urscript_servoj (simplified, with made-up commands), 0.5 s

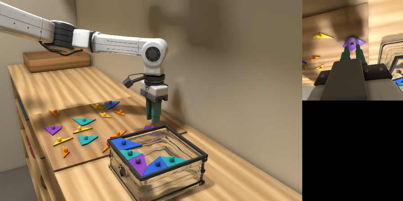R joints -35 69 88 77 -69 -88 -42, 858 -75 59, 0 0 -100, -1 -100 0, 22. Torso joints 441. Base. Camera 423 -757 440, 49 79 -37, 85 -52 2
servoj([-0.6100, 1.2054, 1.5321, 1.3463, -1.2109, -1.5285, -0.7273])
rq_move(196)
set_torso([0.441])
set_base([0.000, 0.000, 0.0000])

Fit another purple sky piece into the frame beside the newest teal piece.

servoj([-0.6088, 1.1895, 1.5385, 1.3319, -1.1942, -1.5118, -0.7167])
set_base([0.000, 0.000, 0.0003])
